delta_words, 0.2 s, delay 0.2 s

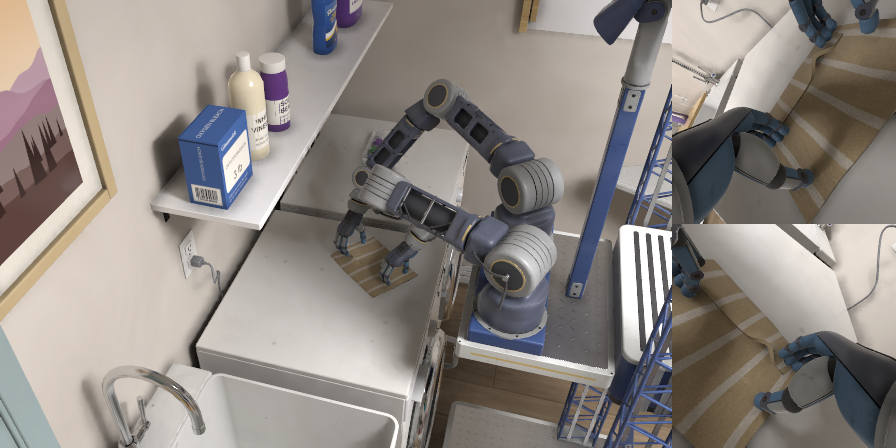R 36 1350 1521, 19 98 -1, -77 14 -62, 53, tips 13 7 105, 18 72 105, 3 72 105, -11 72 102. L 151 1363 1413, 0 100 0, 90 0 44, 53, tips 13 -7 105, 17 -72 105, 3 -72 105, -11 -73 102. Camera 1377, -1 64 77, 100 1 0

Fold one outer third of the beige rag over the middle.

R left 2 down 7 away 1 tipaway 1 close 1t500500500i500500500r500500500 L right 1 down 2 near 1 tipaway 0 open 1t500500500i500500500m499500501r500500500
